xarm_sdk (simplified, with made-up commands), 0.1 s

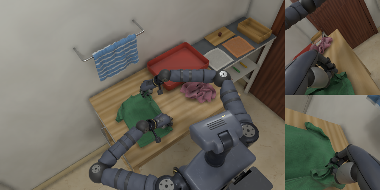R 634 -31 898, 4 4 -100, 64 77 5, 0, tips 14 51 119, 22 60 126, 2 58 126, -13 50 121, -28 52 109. L 397 -25 866, 1 -33 -94, -2 94 -33, 0, tips 14 -56 117, 22 -58 126, 4 -58 126, -13 -52 122, -28 -53 109. Base. Camera -118 374 2099, 52 -26 -81, -54 -84 -8
right.set_servo_cartesian([633.9, -31.4, 898.2, 177.0, 0.4, 140.0])
right.set_gripper_position(0)
right.move_thumb(14.1, 51.0, 119.4)
right.move_index(22.1, 60.5, 126.4)
right.move_middle(2.4, 57.9, 126.2)
right.move_ring(-13.0, 50.4, 121.4)
right.move_little(-27.6, 52.5, 109.3)
left.set_servo_cartesian([396.6, -25.0, 865.7, -160.9, 0.2, -178.5])
left.set_gripper_position(0)
left.move_thumb(13.7, -56.3, 117.3)
left.move_index(22.0, -58.0, 126.0)
left.move_middle(3.6, -58.3, 125.6)
left.move_ring(-12.7, -51.7, 122.1)
left.move_little(-27.8, -53.1, 109.1)
base.move(0.0, 0.0, 0.0)

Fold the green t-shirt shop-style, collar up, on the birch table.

right.set_servo_cartesian([634.5, -17.8, 890.0, 177.2, -0.1, 134.0])
right.move_thumb(20.5, 77.7, 102.0)
right.move_index(19.6, 33.1, 113.9)
right.move_middle(4.5, 42.9, 119.1)
right.move_ring(-13.0, 50.3, 121.3)
left.set_servo_cartesian([397.3, -20.5, 861.7, -158.8, 0.0, -179.0])
left.move_thumb(20.7, -78.3, 102.3)
left.move_index(19.6, -32.6, 113.7)
left.move_middle(5.1, -45.3, 119.7)
left.move_ring(-12.7, -51.5, 122.1)
left.move_little(-27.7, -53.1, 109.1)
